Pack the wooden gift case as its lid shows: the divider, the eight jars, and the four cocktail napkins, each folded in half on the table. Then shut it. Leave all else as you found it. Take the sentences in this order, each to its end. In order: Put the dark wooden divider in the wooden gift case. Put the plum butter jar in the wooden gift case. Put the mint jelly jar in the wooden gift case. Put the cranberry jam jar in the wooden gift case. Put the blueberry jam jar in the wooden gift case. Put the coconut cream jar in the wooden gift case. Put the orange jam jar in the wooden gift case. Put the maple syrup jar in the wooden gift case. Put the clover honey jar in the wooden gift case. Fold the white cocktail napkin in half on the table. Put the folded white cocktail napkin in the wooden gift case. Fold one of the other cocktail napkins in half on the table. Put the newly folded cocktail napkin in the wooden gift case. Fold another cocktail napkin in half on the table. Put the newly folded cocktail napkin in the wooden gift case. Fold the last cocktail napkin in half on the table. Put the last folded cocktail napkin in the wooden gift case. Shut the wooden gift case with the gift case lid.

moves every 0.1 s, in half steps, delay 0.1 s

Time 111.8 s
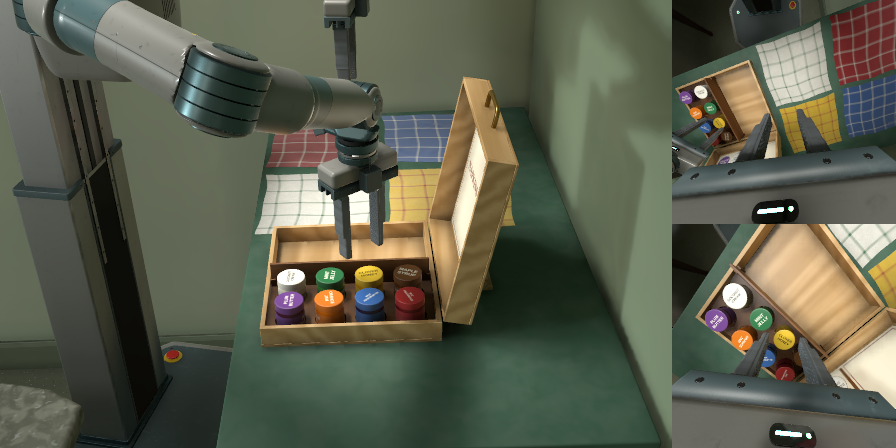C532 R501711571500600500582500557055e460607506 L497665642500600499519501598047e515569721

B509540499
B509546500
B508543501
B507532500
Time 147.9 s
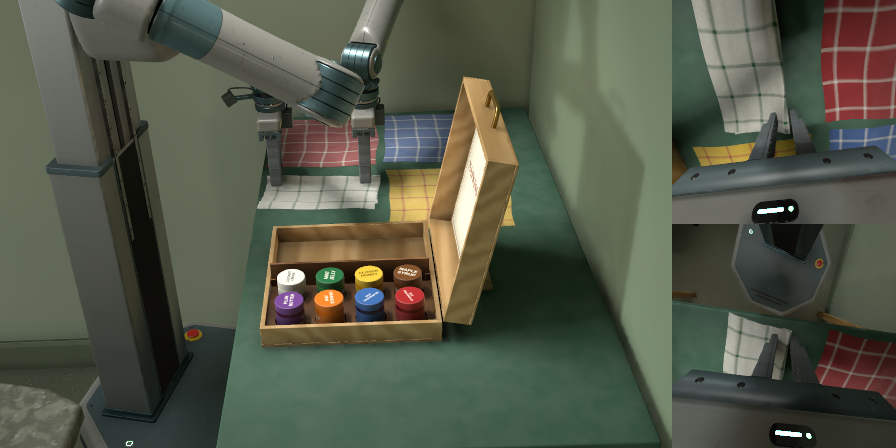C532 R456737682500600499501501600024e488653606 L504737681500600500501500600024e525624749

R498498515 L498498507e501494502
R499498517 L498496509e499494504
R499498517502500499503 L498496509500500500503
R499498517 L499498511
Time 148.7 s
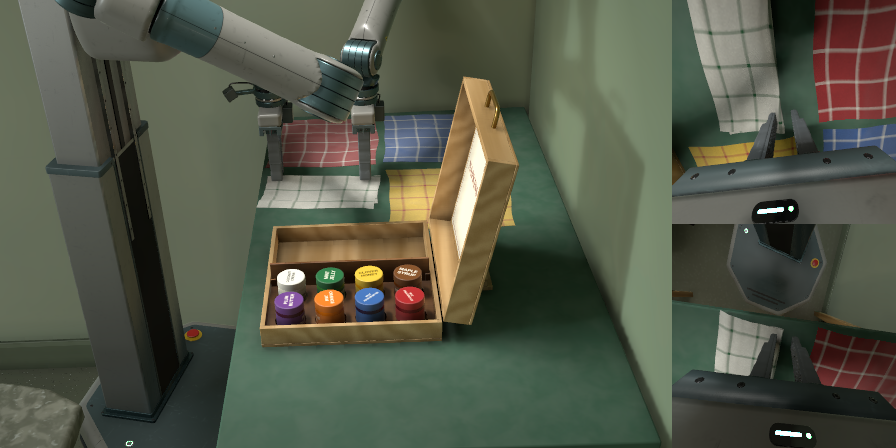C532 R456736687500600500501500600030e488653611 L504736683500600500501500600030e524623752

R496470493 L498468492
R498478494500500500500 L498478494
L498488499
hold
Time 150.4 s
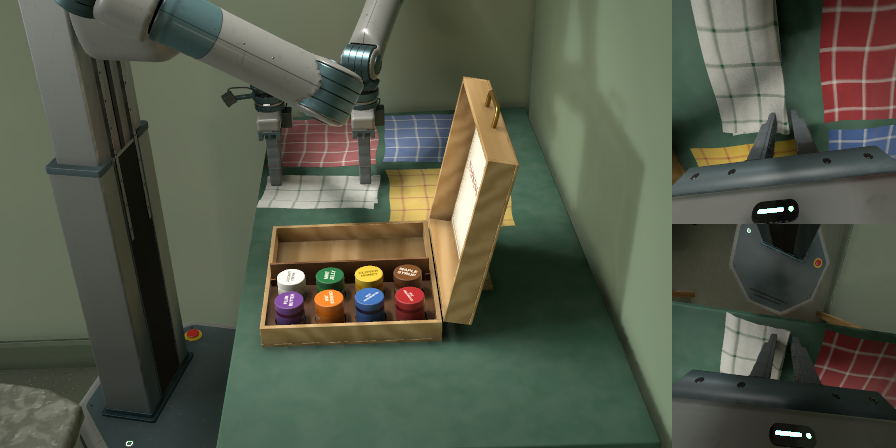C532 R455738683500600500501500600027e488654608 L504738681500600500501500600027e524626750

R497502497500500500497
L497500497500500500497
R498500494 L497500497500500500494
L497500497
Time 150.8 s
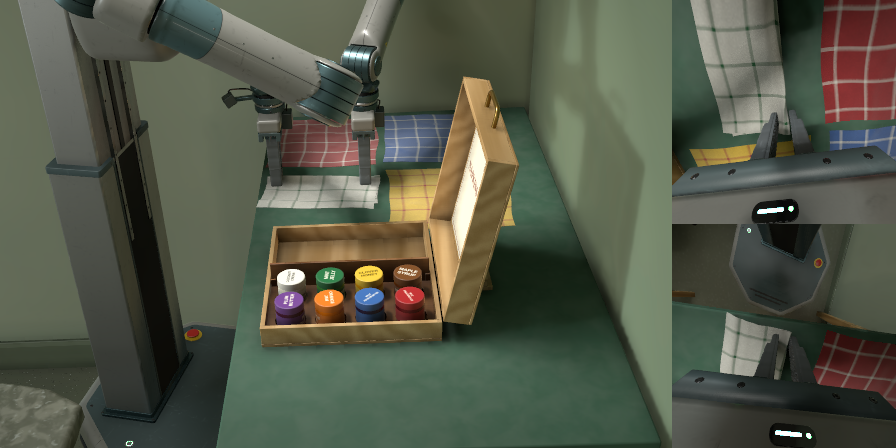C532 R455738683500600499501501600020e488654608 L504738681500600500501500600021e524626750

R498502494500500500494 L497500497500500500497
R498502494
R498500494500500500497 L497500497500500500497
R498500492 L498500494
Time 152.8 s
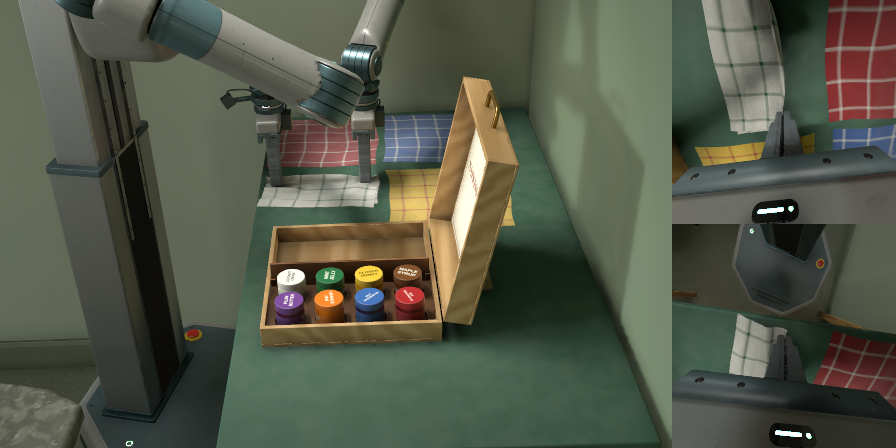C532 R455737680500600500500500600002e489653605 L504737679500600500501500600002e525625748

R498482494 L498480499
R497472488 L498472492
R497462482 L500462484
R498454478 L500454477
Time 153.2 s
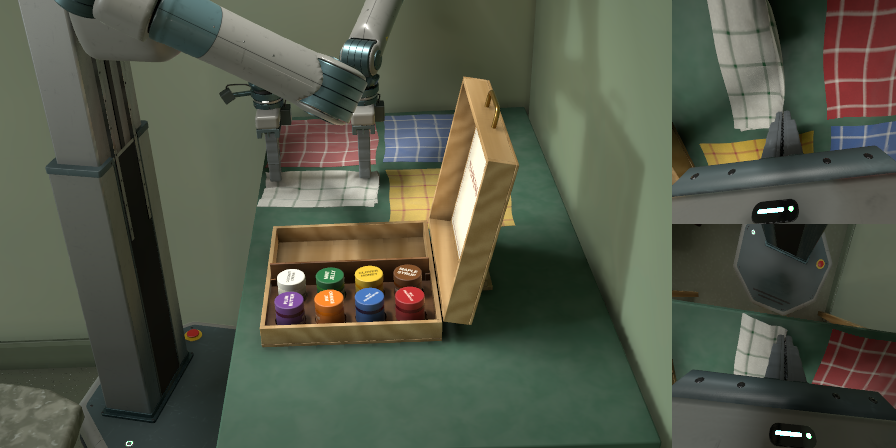C532 R455733679500600500500500600002e490651604 L504733678500600500501500600002e525623748

R499452475 L499452473
R499452475 L497450476e510470483
R499452475 L497452476e511466480
R499454475 L499452475
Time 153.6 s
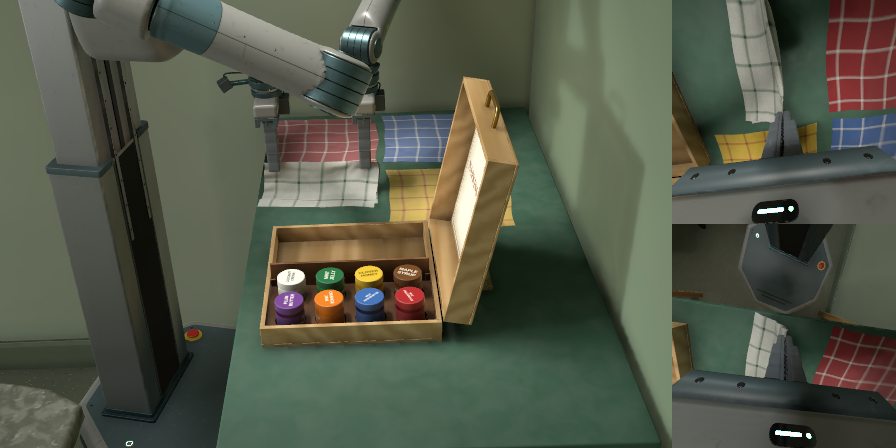C532 R456725674500600500500500600002e492646600 L504725674500600500501500600002e527619746

R501456473 L501454473
R502456470 L502456470
R502456470 L502456470
R502458470 L502456470
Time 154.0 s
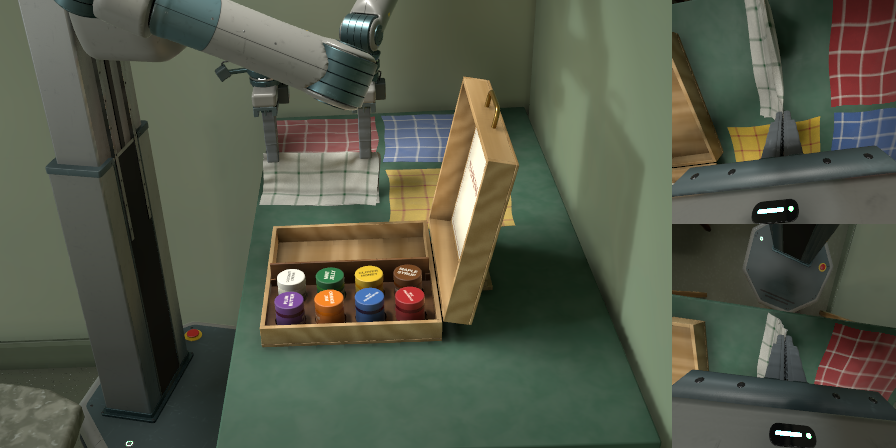C532 R456717670500600500500500600002e494641596 L505717670500600500501500600002e528613742

R502458470 L502456470
R504458470 L502456470
R504458470 L504458470e506472478
R510468462 L513466463e506474471
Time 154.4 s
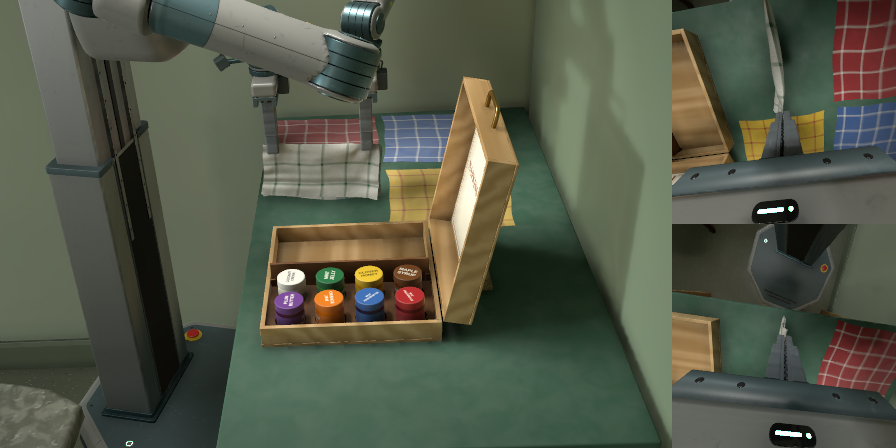C532 R457710665500600500500500600002e496636592 L506710665500600500501500600002e529609738

R521476455 L520478453e506484463
R525486447 L527486447e506492461
R529486446 L529486446e505492457
R529488446 L529486446499500498500e504494462
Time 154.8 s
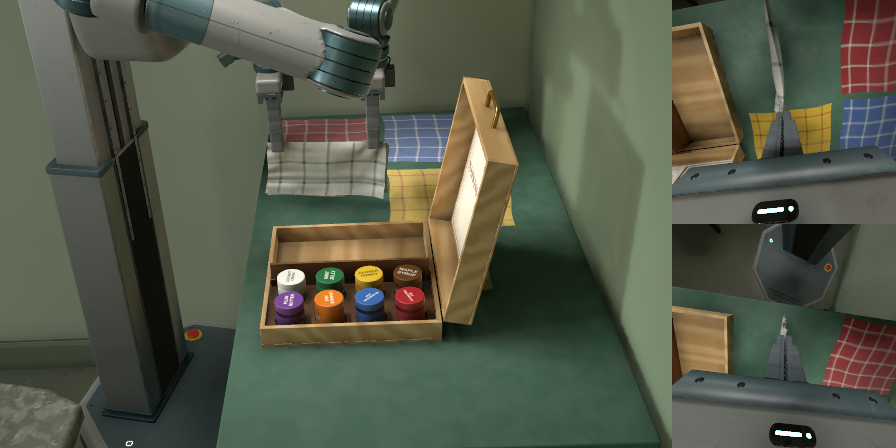C532 R461706657500600500500500600002e496630583 L509706657499600500501500600002e530605732

R527488449 L527488447e503496458
R527492447 L524492445498500499500e502496454
R522498446 L522498446e501500450
R521502442 L522500444e499506452
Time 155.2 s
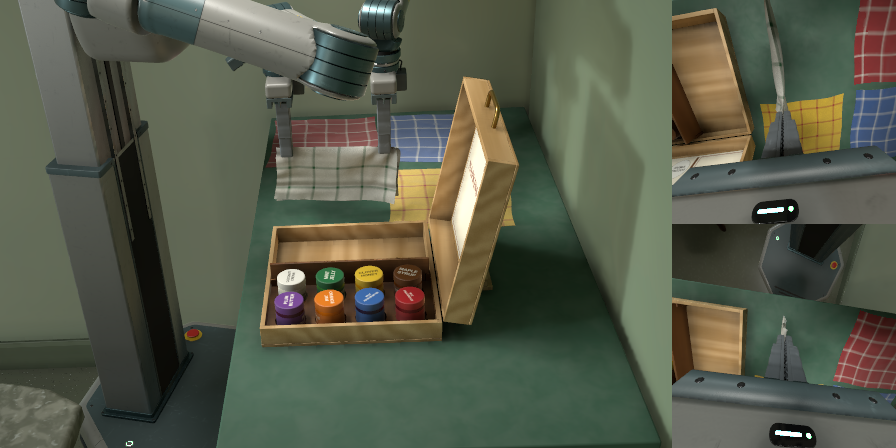C532 R466704648500600500500500600002e494626571 L515704647500600500501500600002e531604725

R521502442 L521502442
R521502442 L521502442
R518504445 L520504445
R512504447 L512504447
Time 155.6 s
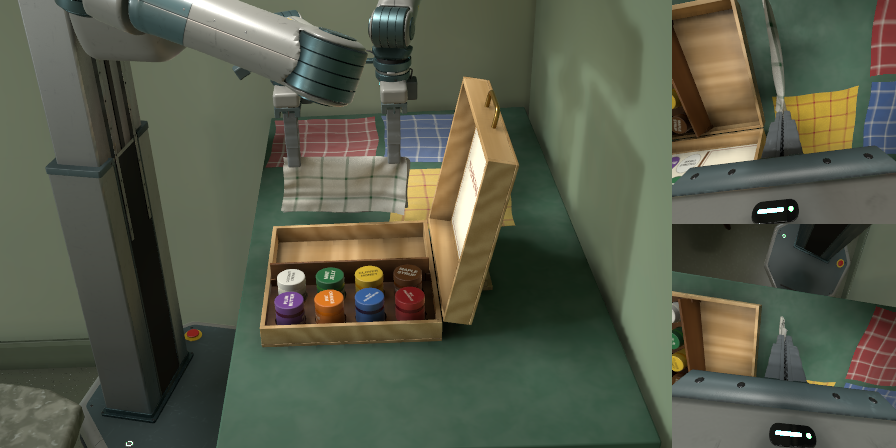C532 R470705638500600500500500600002e490622559 L519705637500600500501500600002e531605716

R505506451 L505506451
R500508454 L499506452
R498508455 L498506455
R497508453 L498506455
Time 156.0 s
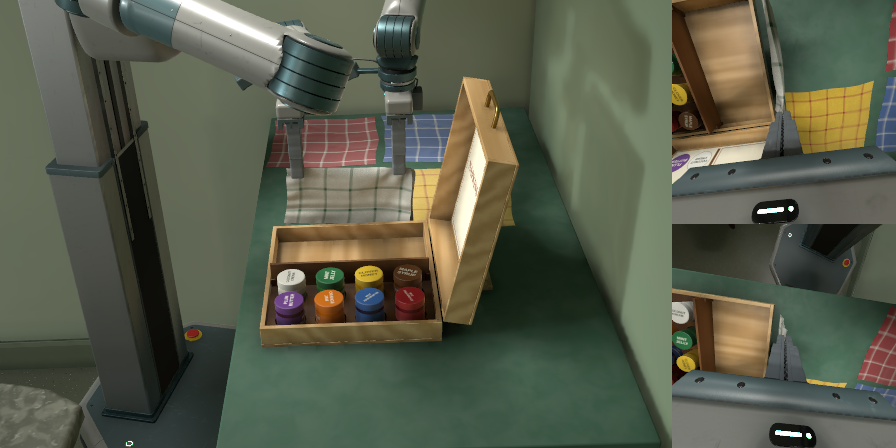C532 R471706629500600500500500600002e485621549 L520706628500600500501500600002e530607708

R497508453 L498508455
R498512457 L498512457
R499518461 L497518461e489514453
R498522463 L498522463
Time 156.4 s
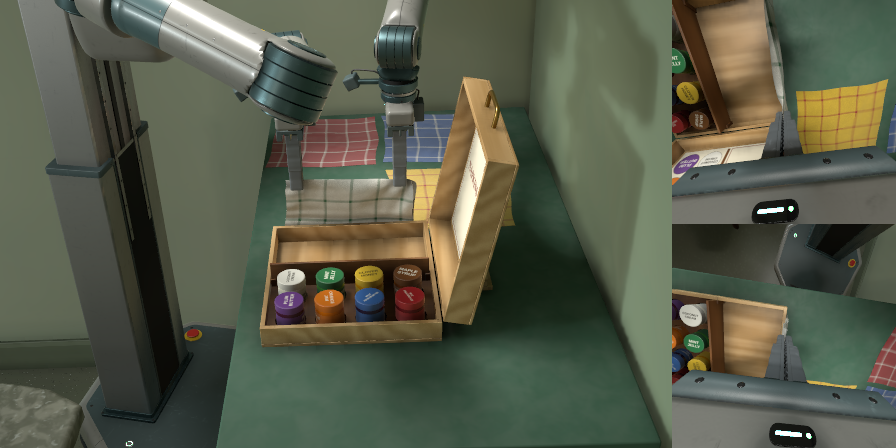C532 R471708621500600500500500600002e479620540 L520708620500600500501500600002e528610700

R498524463 L499524465
R499522465e472496466 L499522465
R499522465 L499522465
R497522468 L499522467
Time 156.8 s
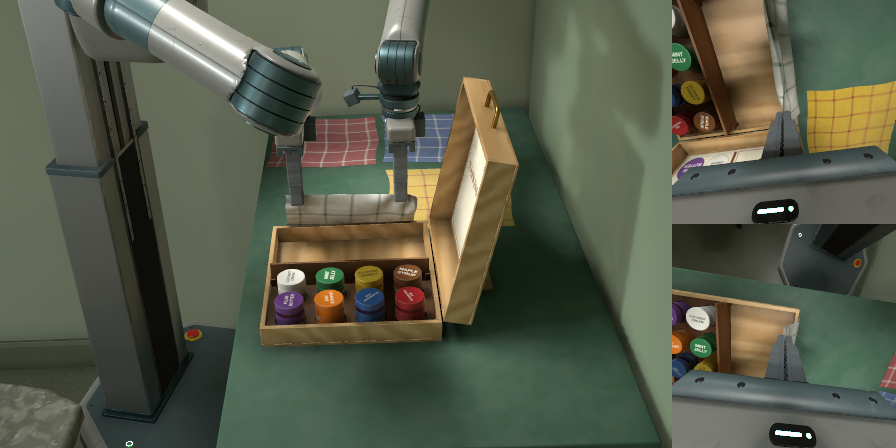C532 R471713614500600500500500600002e473621534 L520713613500600500501500600002e526613693

R498522471 L498522471
R499522473 L497522474
R499522473 L499520473
R499522475 L499522473
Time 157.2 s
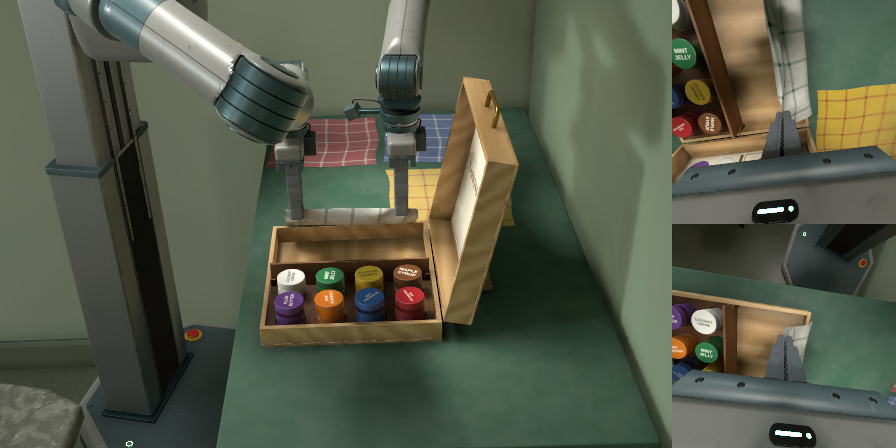C532 R471717608500600500500500600002e469621530 L520717608500600500501500600002e524616687

R497522474 L499522473
R497522474 L499522473
R497522476 L497520476
R500514484 L498514484
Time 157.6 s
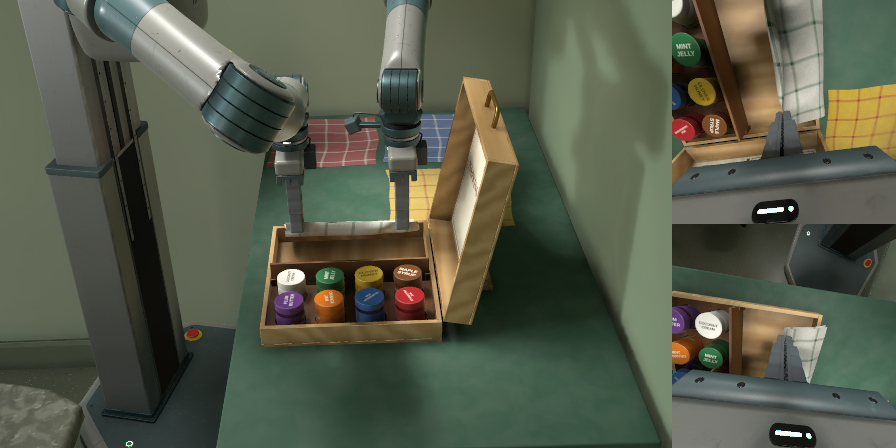C532 R471721603500600500500500600002e464622526 L520721603500600500501500600002e521620682

hold
hold
hold
hold
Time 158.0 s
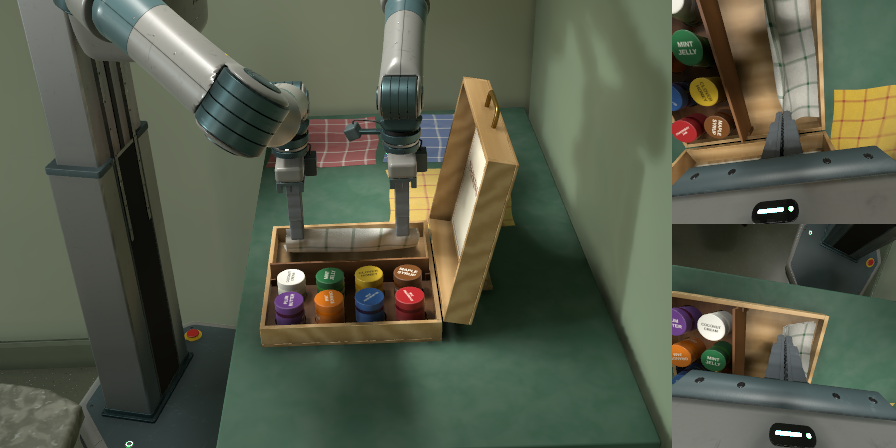C532 R471723601500600500500500600002e462623525 L520723601500600500501500600002e520622680

hold
L499498504
R499498504
hold
hold
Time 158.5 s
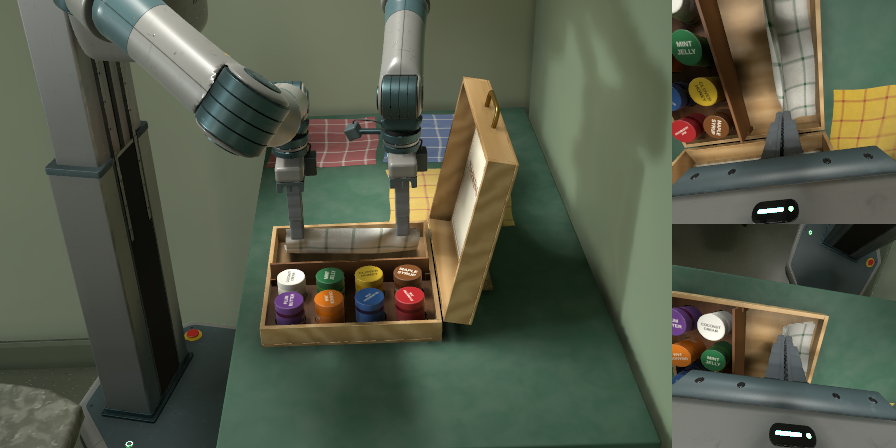C532 R471723602500600500500500600002e462623525 L520723601500600500501500600002e520622680

hold
hold
R496504495 L496504495
R496510487 L496510487
R498516480 L497514480
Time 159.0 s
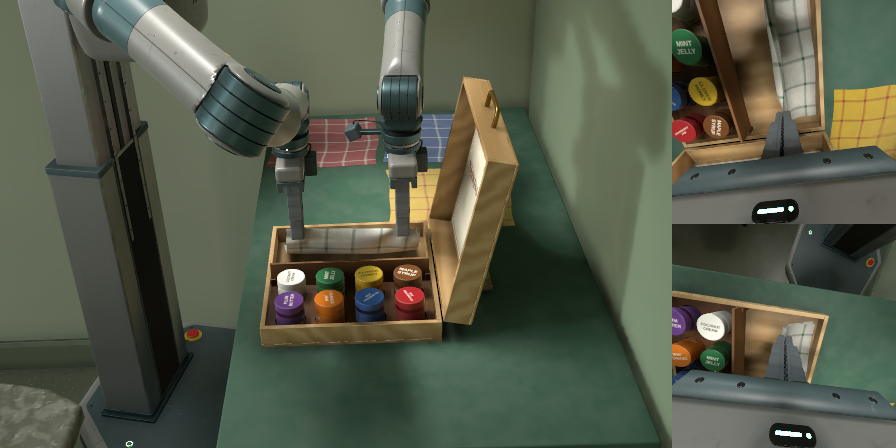C532 R471723601500600500500500600002e463623525 L520723601500600500501500600002e520622680

R498516478 L498516480
R498516478 L498516480
R498516478 L498516480
R498516478 L500516479
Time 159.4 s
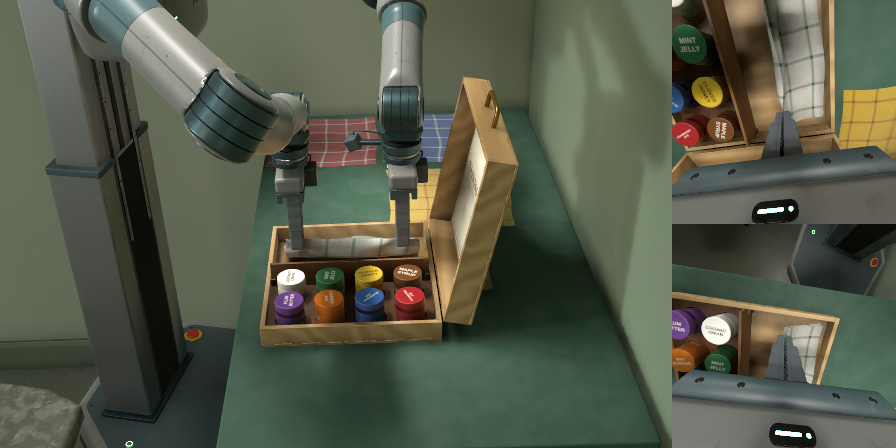C532 R471726597500600500500500600002e459623522 L520726597500600500501500600002e517625676

R498516480 L498516480
R499516482 L497516482
R500516485 L498514484
R499516488 L498514486e482510474
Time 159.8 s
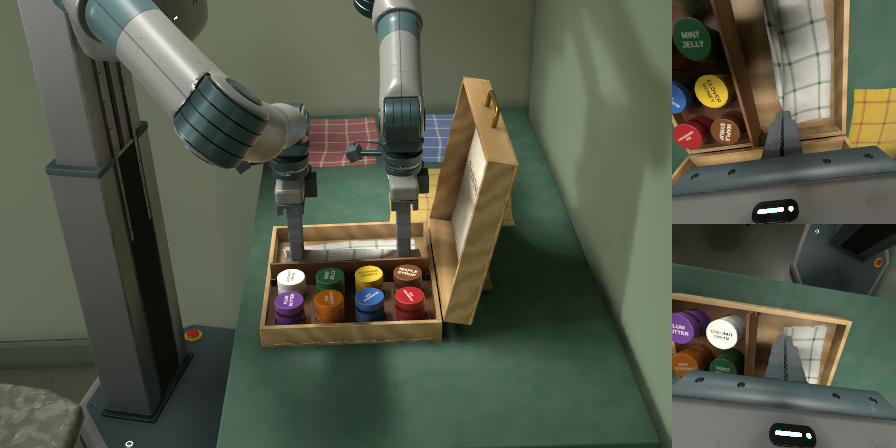C532 R471729593500600500500500600002e456624520 L520730593500600500501500600002e514628672

R499516488 L499514488
R499516488 L499516490
R499516488 L497516488
R497514488 L499516488
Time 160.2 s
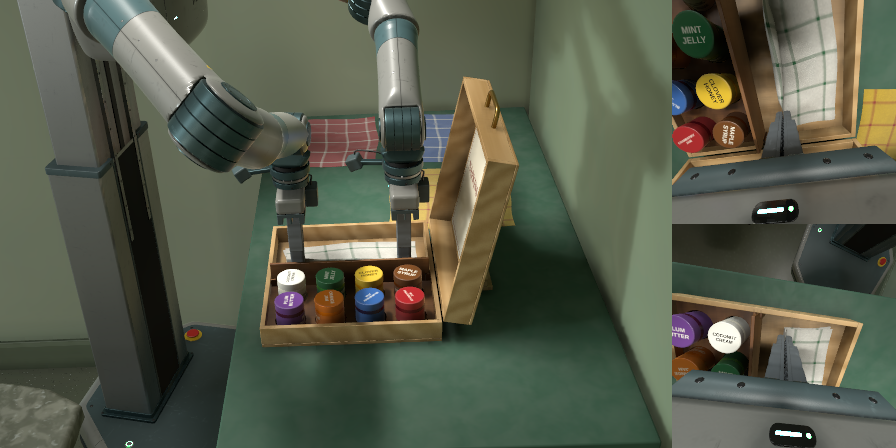C532 R471733591500600500500500600002e454625519 L520733590500600500501500600002e511630668

R497514488 L499512490
L498508494
R499504496
hold
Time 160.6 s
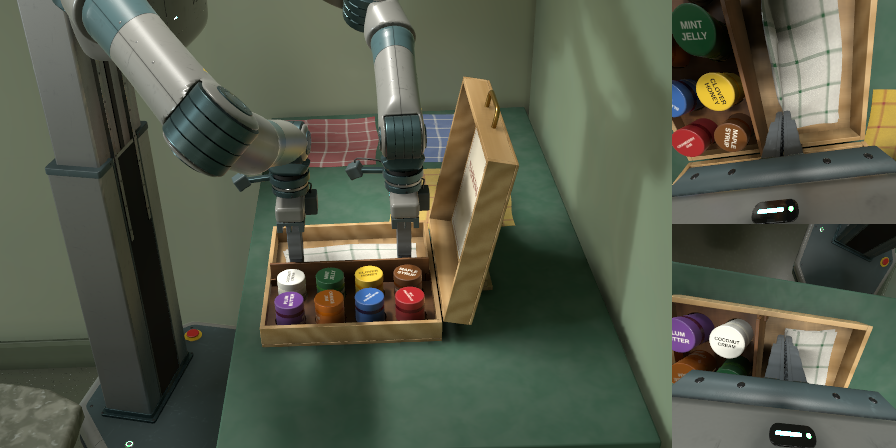C532 R471735589500600500500500600002e452625518 L520735588500600500501500600002e509632666

L499498502
hold
R499498502500500500507 L498498501500500500510
R499498498 L498498499500500500507
R499498496500500500506 L499498496500500500513
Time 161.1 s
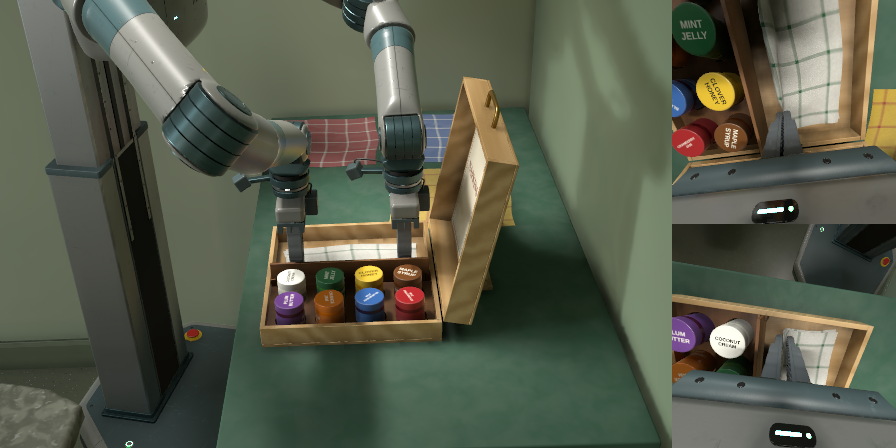C532 R471735588500600500500500600008e452625518 L520735588500600500501500600010e509632666

R498498494 L498498494
R498498494 L498498494
R498498494 L496498495
R499498496 L499496496
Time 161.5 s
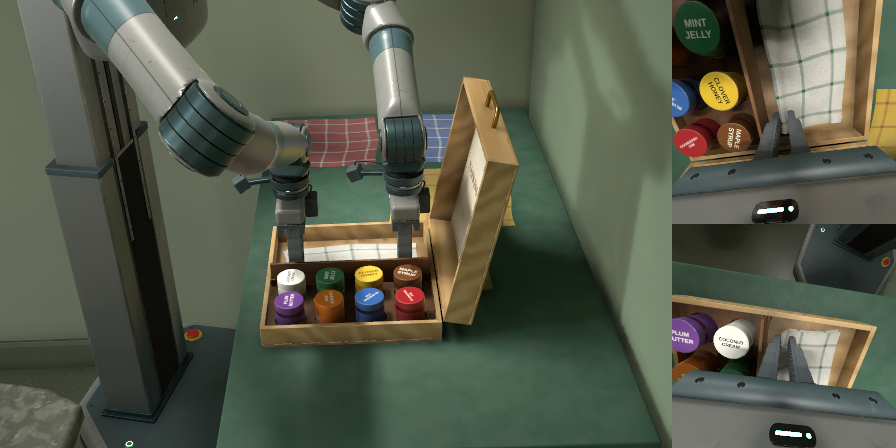C532 R471735587500600500500500600015e451625517 L520735587500600500501500600015e508633664

R499496496 L499496496
L499494496
R498490499 L498490499
R498484501e503484497 L498484501
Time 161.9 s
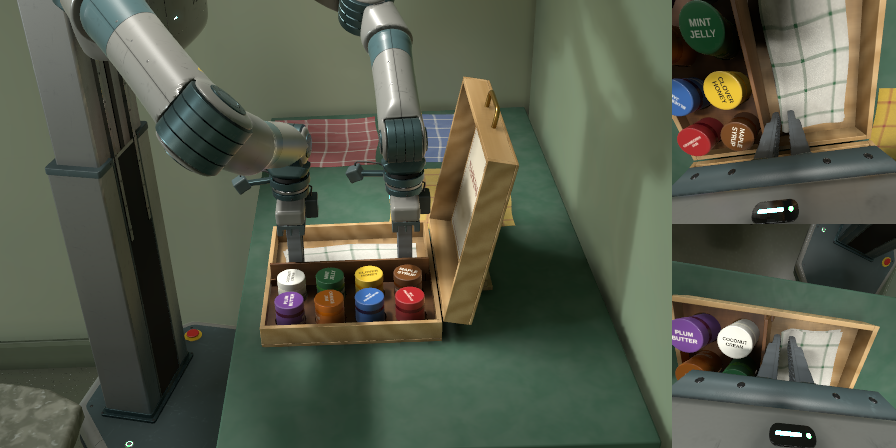C532 R471735586500600500500500600015e451624517 L520735586500600500501500600015e507633663

R498480501 L499480502
R499478502 L499476502
R499472504 L497472505
R498466507500500500503 L498464507500500500503
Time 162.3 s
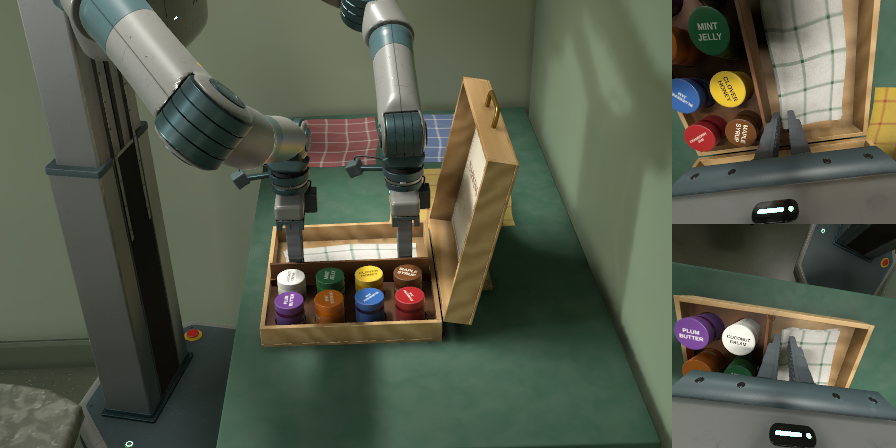C532 R471732586500600500500500600015e451622516 L520732586500600500501500600015e508631664

R497458513 L497456513
R499454519 L500452521
R499450525 L499450525e525466524
R499454525 L499452525e524464518
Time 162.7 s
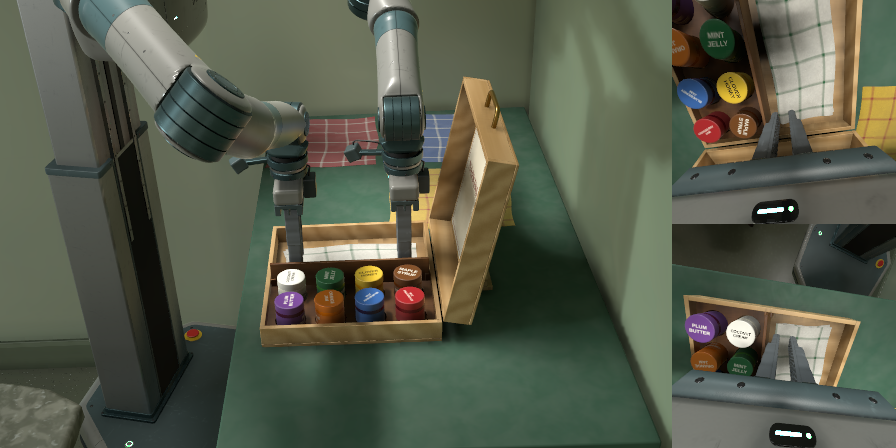C532 R471725588500600500500500600018e451619516 L520725588500600500501500600018e511627667

R497466518 L499466519
R498482509500500500503 L499482511500500500503
L497494505
hold
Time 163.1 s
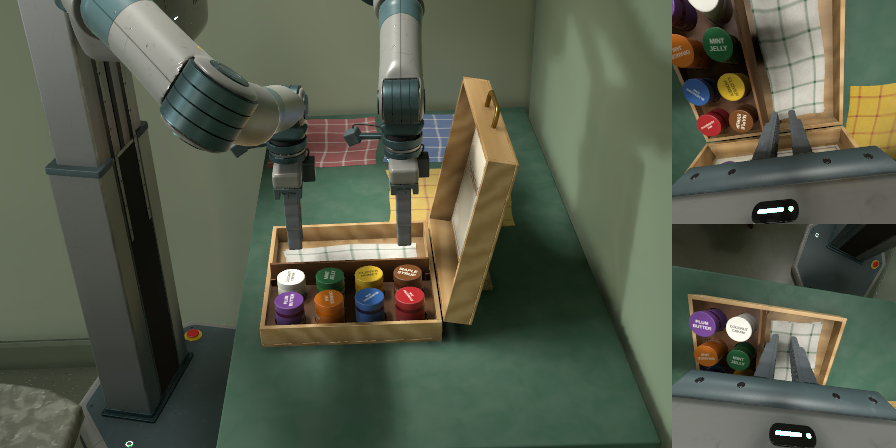C532 R471719590500600500500500600021e453616516 L520720590500600500501500600021e515621670

hold
hold
hold
R498496538500500500503 L498496538
R499494571500500500506 L499492571500500500506
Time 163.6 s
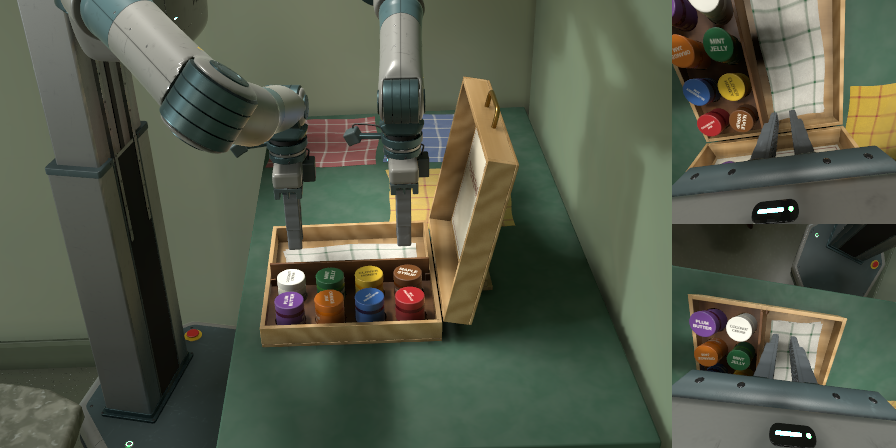C532 R471719590500600500500500600021e453616516 L520720590500600500501500600021e515621670

R501492599e581528569 L502490597
R500490606498500501503e586528578 L502488603501500502507
R500490606e581530583 L500490604
R497492601500500500503e573530583 L501490601501500502503
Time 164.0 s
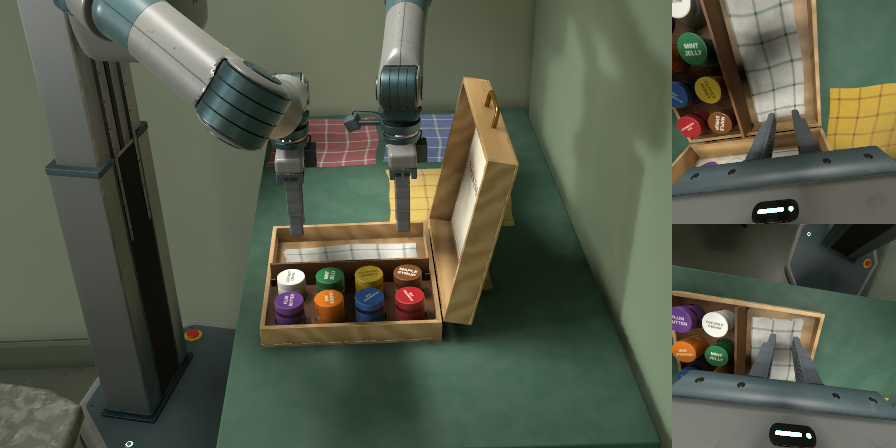C532 R472718604500600500500500600030e465620526 L520718604500600500501500600030e522619683

R504494595e566524581 L506494596
R511498590500500500503 L511498590
R516502589 L515502589e517492576
R516504589 L516502587502500499505e514490573
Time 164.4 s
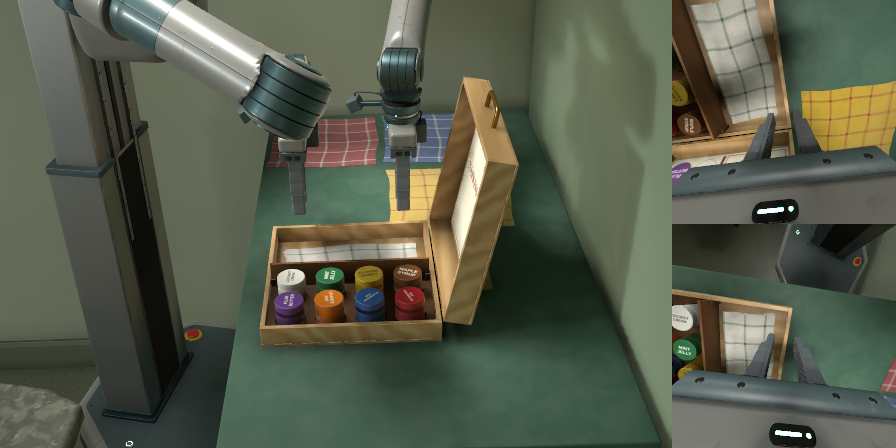C532 R472718621500600500501500600036e478625541 L521718621500600499501501600033e527616699

R518504586 L518502586e512490573
R520504586501500498503 L519504584e510490572
R532506576 L532508576
R545508566 L545510564
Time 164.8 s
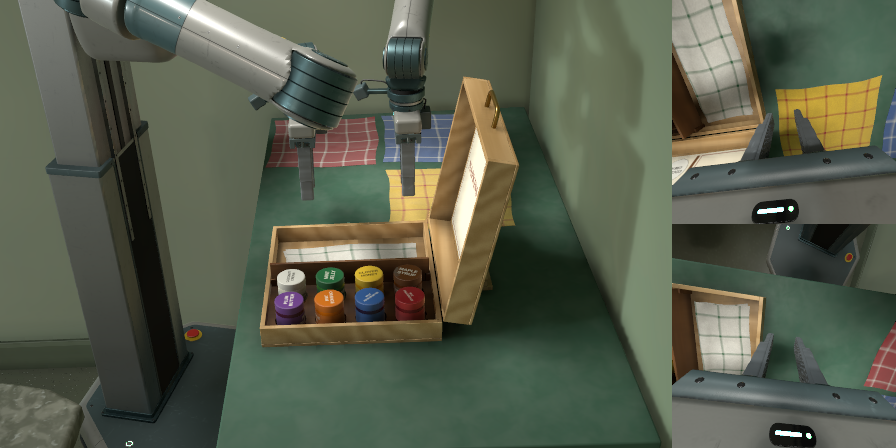C532 R476719636499600499501501600039e486629556 L525718636500600500501500600038e530614712

R556512559 L557512555
R559512556 L560512552500500500503
R559512556 L560512552
R561512556 L560512552500500500500
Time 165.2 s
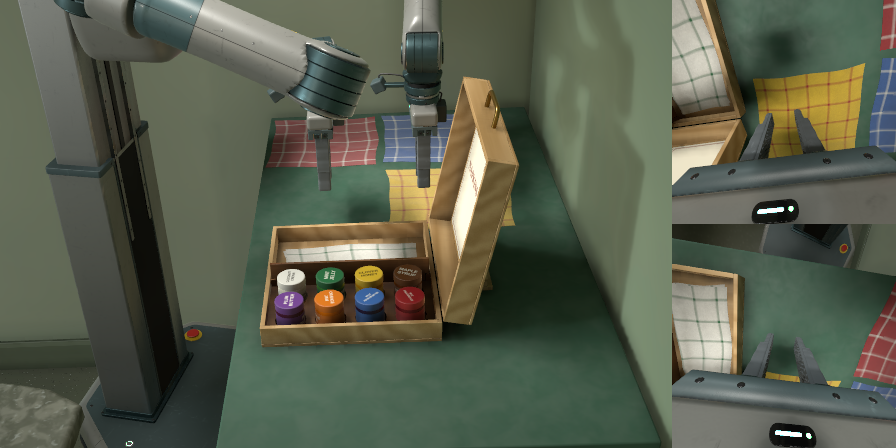C532 R485721647500600499501501600039e491631567 L534721646500600500501500600041e530614722

R571516545 L570516541e498506521
R581518531 L581518529
R591520522 L590520518
R594522517 L592522516
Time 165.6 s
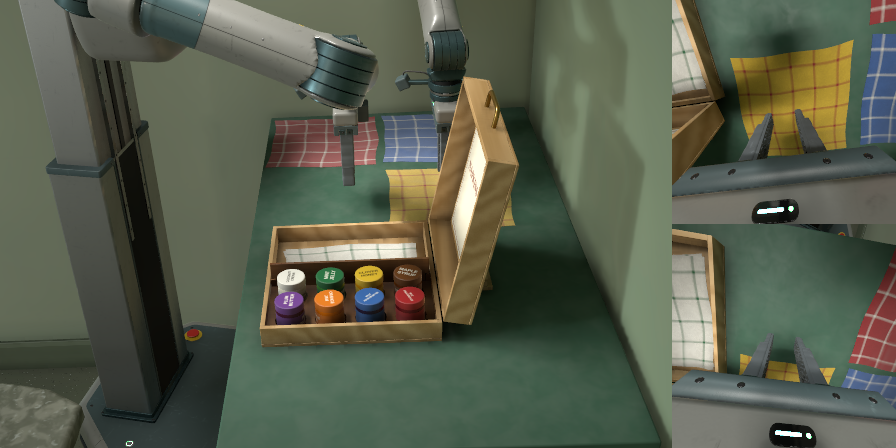C532 R497724656500600499501501600039e494631575 L547724654500600500501500600041e530615727

R593522520 L592522518
R588522519 L588522519
R568524514 L570524514
R547528506 L547528506
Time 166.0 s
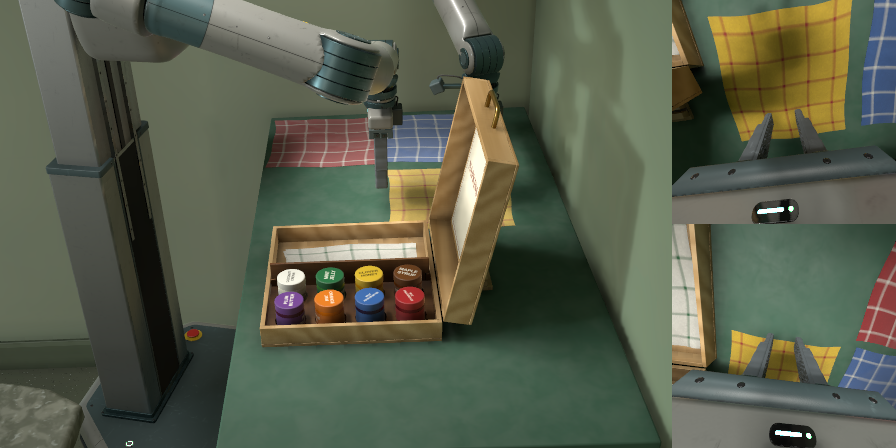C532 R514728659499600500501500600039e495632582 L563728657499600500501500600041e529620724

R531532500 L531532500
R524532497 L525530499
R516522498 L516520498
hold
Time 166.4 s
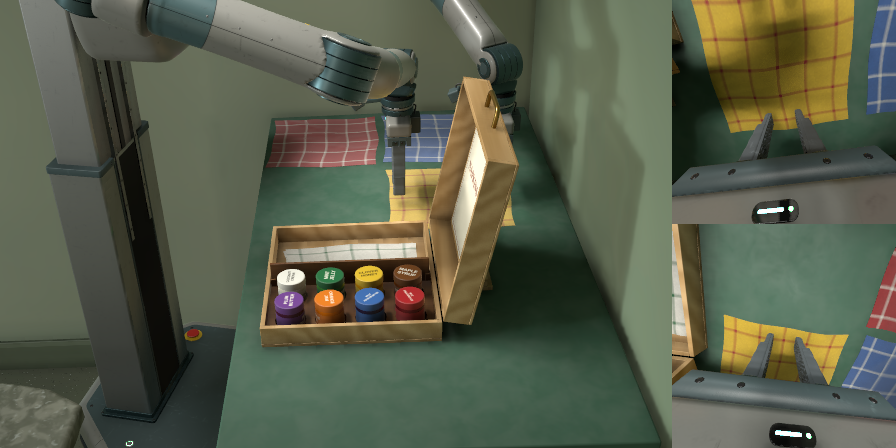C532 R522734660500600500501500600039e495635586 L571734658499600500501500600041e528626720

hold
R498498501
hold
hold
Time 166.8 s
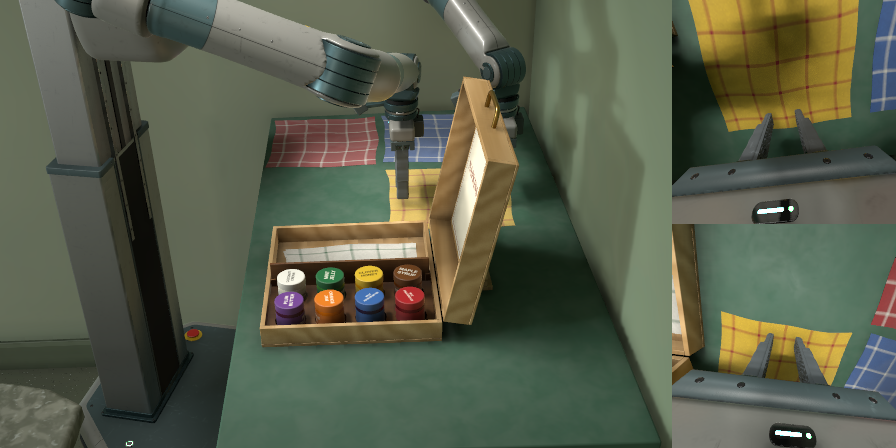C532 R523735660500600500501500600039e495635586 L572735658500600500501500600041e527627719

L498498501
R498498499 L498498499
R497498497
hold
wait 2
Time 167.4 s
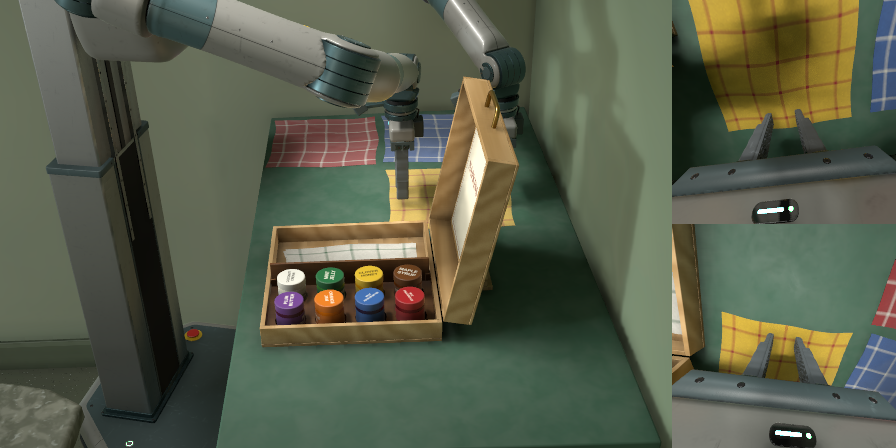C532 R523735660500600500501500600039e495635586 L572735658500600500501500600041e527627719

R499502498 L498504499e498502486
R499506496 L496508501
R496512495 L496510501
R496512495 L496512501
R497510497 L496510499
